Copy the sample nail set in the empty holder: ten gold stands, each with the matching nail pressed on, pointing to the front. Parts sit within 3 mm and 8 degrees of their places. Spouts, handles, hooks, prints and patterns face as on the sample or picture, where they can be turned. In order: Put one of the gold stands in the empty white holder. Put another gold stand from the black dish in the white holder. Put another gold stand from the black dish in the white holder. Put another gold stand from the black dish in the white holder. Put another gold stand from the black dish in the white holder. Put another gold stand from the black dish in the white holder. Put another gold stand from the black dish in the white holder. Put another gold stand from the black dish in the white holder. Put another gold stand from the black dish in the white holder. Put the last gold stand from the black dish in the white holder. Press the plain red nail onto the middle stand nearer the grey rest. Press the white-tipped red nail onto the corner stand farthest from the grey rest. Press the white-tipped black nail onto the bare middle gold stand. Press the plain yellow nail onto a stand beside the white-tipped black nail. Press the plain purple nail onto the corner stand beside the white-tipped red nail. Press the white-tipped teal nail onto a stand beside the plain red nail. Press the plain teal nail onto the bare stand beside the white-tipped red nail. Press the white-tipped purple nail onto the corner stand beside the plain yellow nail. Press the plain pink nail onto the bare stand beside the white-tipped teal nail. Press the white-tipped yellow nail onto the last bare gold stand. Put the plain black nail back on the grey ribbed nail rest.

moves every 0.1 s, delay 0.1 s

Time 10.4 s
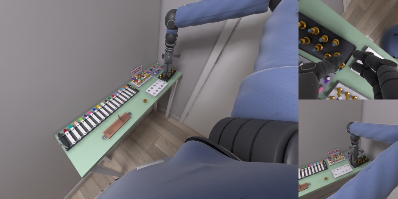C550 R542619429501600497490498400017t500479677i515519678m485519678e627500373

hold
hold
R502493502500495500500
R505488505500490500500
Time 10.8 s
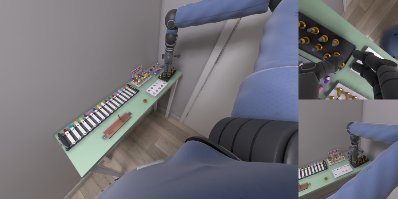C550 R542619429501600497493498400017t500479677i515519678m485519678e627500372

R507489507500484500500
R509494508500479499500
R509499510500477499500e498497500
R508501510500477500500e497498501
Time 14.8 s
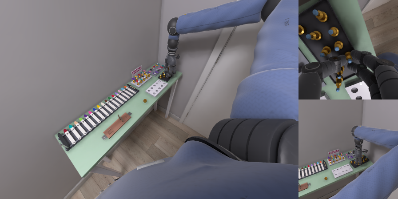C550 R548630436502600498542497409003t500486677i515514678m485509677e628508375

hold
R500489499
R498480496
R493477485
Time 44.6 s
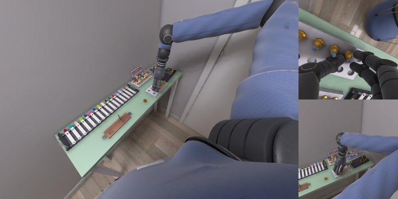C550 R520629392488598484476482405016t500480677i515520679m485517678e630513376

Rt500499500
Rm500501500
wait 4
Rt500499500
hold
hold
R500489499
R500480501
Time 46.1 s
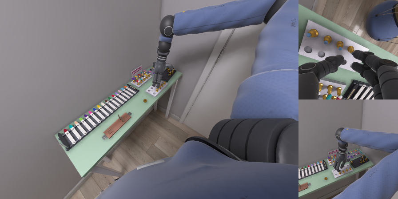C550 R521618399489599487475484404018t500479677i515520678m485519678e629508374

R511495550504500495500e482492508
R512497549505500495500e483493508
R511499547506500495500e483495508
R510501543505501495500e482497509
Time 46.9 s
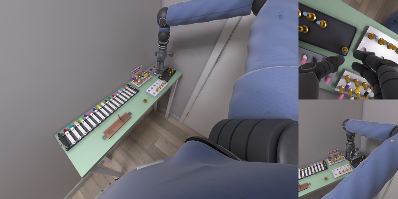C550 R529619434500600496474497403017t500480676i515520678m485519678e617504380

hold
hold
hold
hold
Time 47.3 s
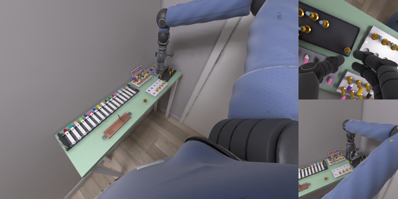C550 R530619434501600497474498403017t500480676i515520678m485519678e617504380

R499506499
R500514499
R500519499
R500518499
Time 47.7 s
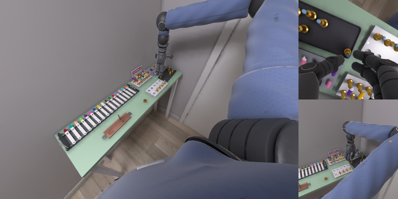C550 R530625434501600497474497403017t500480676i515520678m485519678e617507381

R500513499
R500507499
hold
hold
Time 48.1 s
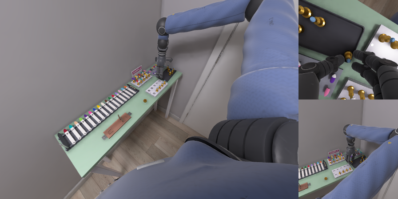C550 R530630435501600497474498403017t500480676i515520678m485519678e617509382

hold
hold
hold
R499498498
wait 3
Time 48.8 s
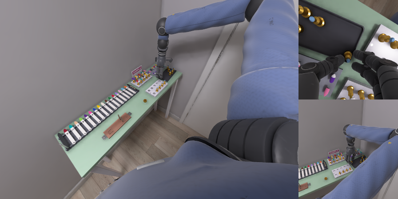C550 R530629434501600497474498403017t500480676i515520678m485519678e617509382

Rt500505500i500494500m500495500
hold
Rt500505500i500494500m500495500
Rt500505500i500494500m500494500
Rt500499500i500499499m500494500
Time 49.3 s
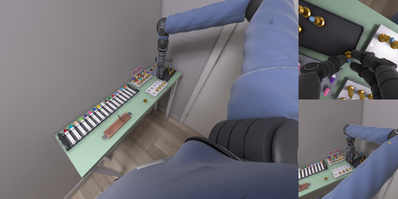C550 R530629434501600497474498403006t500485677i515514679m485513678e617509382

Rt500499500m500494500
Rt500503499i500496498m500499499
Rt500507498i500495499m500499499
Rt500506498
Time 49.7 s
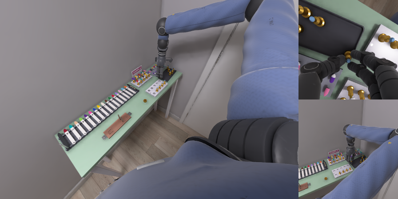C550 R530629434501600497474498403004t500485677i515514678m485509678e617509382

Ri500495499
Ri500494498
hold
hold
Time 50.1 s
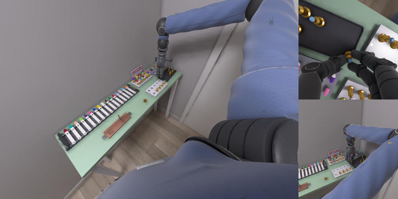C550 R530629434501600497474498403003t500486676i515514679m485509678e617509382

R499489499e498495499
R499480498e499490497
R497471492
R495470483
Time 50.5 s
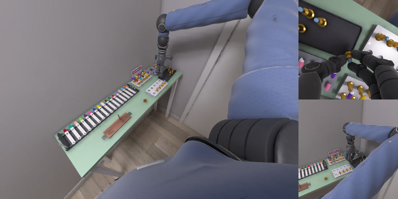C550 R529622433500600498474498403003t500486676i515514679m485509678e618505380

R490477469
R486487457
R484493453e502496497
R483497451e500495498
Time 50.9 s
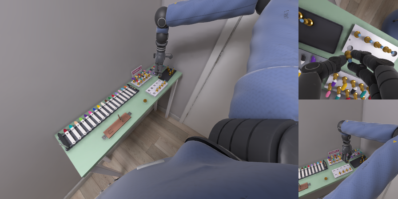C550 R523615414501600498474499403003t500486676i515514679m485509678e620502377

R483498451
R484498451
R484499451
R484502452
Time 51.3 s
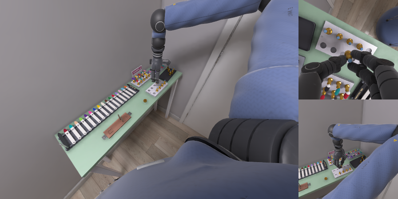C550 R516615393501600499474499403003t500486676i515514679m485509678e619500378

R487510463e492502505
R491517475
R496518487
R499515495
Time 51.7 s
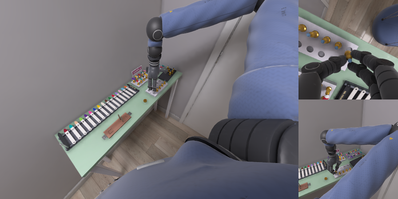C550 R514622385501600498474498403003t500486676i515514679m485509678e615502380

R500508498
hold
hold
hold
R500501501497500501500
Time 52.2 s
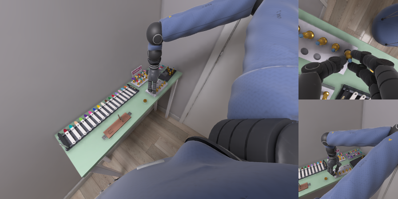C550 R514624384501600497474498403003t500486676i515514679m485509678e615503381

R500503503494500502500
R500505502
R500505499
R500504498500500500500
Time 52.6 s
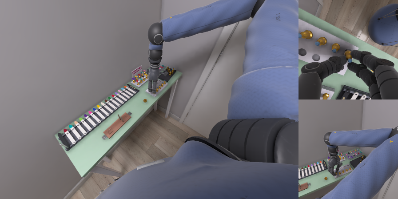C550 R514626385499600492474492404003t500486676i515514679m485509678e617506381

R499503498
R500502499
R500500499
hold
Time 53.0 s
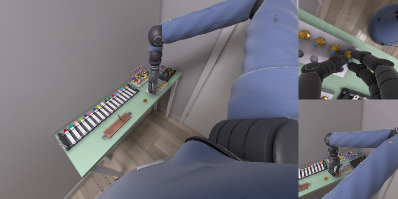C550 R514628385499600492474492404003t500486676i515514679m485509678e617507381

hold
R499500499t500502500i500497499
R499501499t500499500i500499500
Rt500498500i500502500m500502500
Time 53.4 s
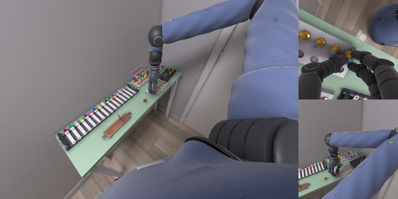C550 R514628385499600492474492404004t500485677i515515679m485509678e616507382

R500499499t500497500i500503500m500503500
Rt500497500i500504500m500505500
Rt500495499i500505499m500508500
Rt500497499i500503499
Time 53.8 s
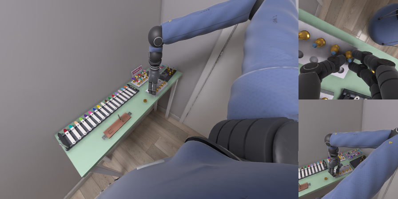C550 R514629385499600492474492404010t500482677i515518679m485512677e617508382

Rt500498500i500501500
Ri500499500m500503501
Ri500499500
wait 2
R499490498
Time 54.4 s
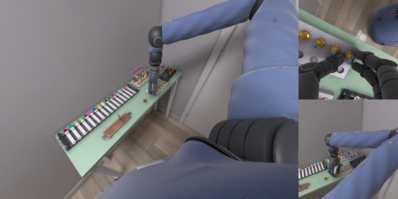C550 R514629385499600492474492404017t500479677i515519678m485519678e617508382

R500480499500501500500e503492495
R503473505500503500500e511488491
R507471513500505501500e516492489
R514479527500507502500e522500488
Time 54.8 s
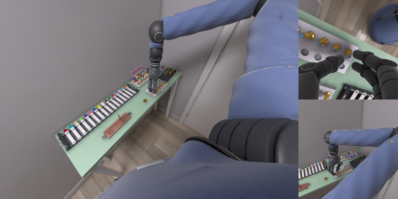C550 R515619388497600492470491405017t500479677i515519678m485519678e621503378

R520489539500510503500
R523496543501511503500
R523497543501512502500
R523497542502512502500e517509492
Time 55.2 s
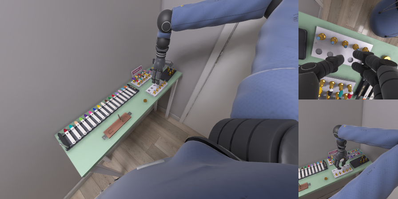C550 R525616407492599493455490411017t500479677i515519678m485519678e630507373

R522498542502511503500e516508492
R523497543502511503500
R523498544502512502500
R523498543503512502500
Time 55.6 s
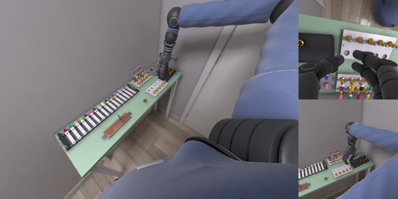C550 R534615424487599495443489419017t500479677i515519678m485519678e636511371

R522498542503512502500e507507497
R523497543503512502500e503504499
R522497542503511502500e502505500
R521499541503511502500e500506502
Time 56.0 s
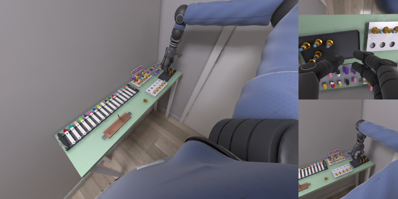C550 R545615446482598501428488431017t500479677i515519678m485519678e638513370

R519502537503511502500
R514505527503509501500
R508507516503507501500
R503504506
